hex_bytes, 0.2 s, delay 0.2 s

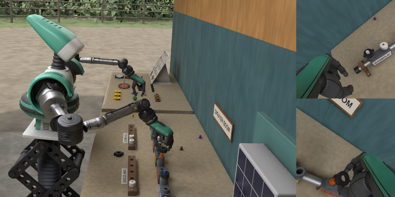R 94 641 1426, 0 100 0, 100 0 -8, 18, tips 15 25 124, 16 70 125, 6 45 63, -10 42 56, -22 42 51. L -33 606 2160, 0 100 1, -100 0 -6, 12, tips 15 -28 125, 15 -66 126, 7 -44 74, -10 -40 66, -22 -39 60. Base. Camera 1632, 1 28 96, 100 -4 0

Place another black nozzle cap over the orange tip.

82E7E7827800800800F98800800800800800800800800800800800800800800800800800800800800800DE2800800800800800800800800800800800800800800800800800800
